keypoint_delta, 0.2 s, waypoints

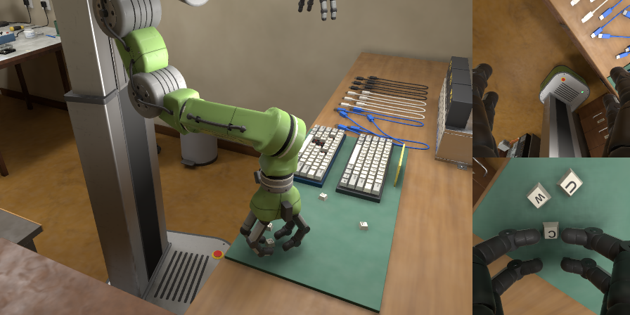R 78 561 570, 2 100 -5, 93 0 36, 19, tips 18 -18 131, 18 18 130, -18 18 131, -18 -18 130. L 276 262 1386, 0 100 0, 39 0 -92, 126, tips 18 74 147, 18 -74 147, -18 -74 147, -18 74 147. Base. Camera 1378, 0 52 85, 100 0 0

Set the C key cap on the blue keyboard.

R500501500504501502496501499t500503500i500498500m500498500r500502500 L500500500 B500500500
